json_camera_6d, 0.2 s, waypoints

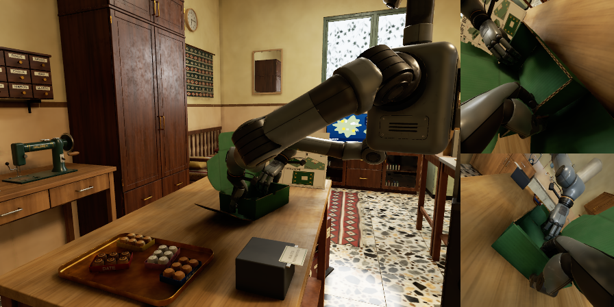R 170 162 1290, -24 95 18, -64 -1 -76, 31, tips 18 35 121, 27 83 125, 6 82 124, -16 80 121. L 8 205 1109, -39 91 14, -44 -5 -89, 21, tips 21 -36 124, 24 -48 115, 6 -99 125, -16 -81 121. Camera 400, -1 -99 -15
{"right": {"position": [0.170, 0.162, 1.290], "rotation": [0.726, 0.301, -0.618, -0.645, -0.013, -0.764], "gripper": 0.031, "thumb": [0.018, 0.035, 0.121], "index": [0.027, 0.083, 0.125], "middle": [0.006, 0.082, 0.124], "ring": [-0.016, 0.080, 0.121]}, "left": {"position": [0.008, 0.205, 1.109], "rotation": [0.806, 0.412, -0.424, -0.443, -0.053, -0.895], "gripper": 0.021, "thumb": [0.021, -0.036, 0.124], "index": [0.024, -0.048, 0.115], "middle": [0.006, -0.099, 0.125], "ring": [-0.016, -0.081, 0.121]}}

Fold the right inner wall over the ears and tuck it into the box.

{"right": {"position": [0.169, 0.162, 1.292], "rotation": [0.727, 0.300, -0.618, -0.640, -0.030, -0.768], "gripper": 0.002, "thumb": [0.021, 0.060, 0.110], "index": [0.026, 0.065, 0.123], "middle": [0.006, 0.072, 0.122], "ring": [-0.016, 0.075, 0.120]}, "left": {"position": [0.009, 0.215, 1.108], "rotation": [0.808, 0.398, -0.434, -0.441, -0.080, -0.894], "gripper": 0.006, "thumb": [0.025, -0.056, 0.116], "index": [0.023, -0.038, 0.109], "middle": [0.006, -0.106, 0.125], "ring": [-0.015, -0.081, 0.121]}}
